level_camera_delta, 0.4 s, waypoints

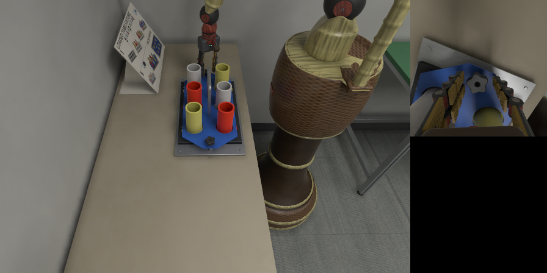R 20 815 1103, -1 100 -1, 90 1 45, 54. Base. Camera 895, 1 77 64, 100 -1 0

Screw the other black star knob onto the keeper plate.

R498501501501393500500 B500500500
